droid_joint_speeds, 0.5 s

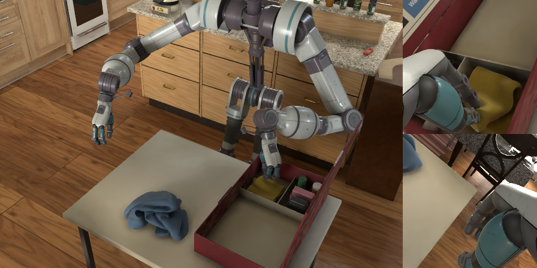R joints 38 54 -28 102 49 -65 18, 695 -377 150, -1 0 -100, 99 17 -1, 32, tips 22 32 154, 30 84 154, 6 85 154. L joints 11 40 -20 131 6 -109 82, 462 315 80, -6 -6 -100, -60 -79 8, 0, tips 22 -46 154, 33 -64 154, 6 -64 154. Torso joints 552. Base. Camera 1819 787 1360, -69 -41 -60, -52 86 1

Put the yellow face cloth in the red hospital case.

[0.00, 0.00, 0.00, 0.00, 0.00, 0.00, 0.00, 0.73, 0.000, 0.000, 0.000, 0.000, 0.000, 0.000, 0.000, 0.000, 0.000, 0.01, -0.06, 0.06, -0.03, 0.07, -0.05, 0.04, 1.00, 0.000, 0.000, 0.000, 0.000, 0.000, 0.000, 0.000, 0.000, 0.000, 0.000, 0.000, 0.000, 0.000]
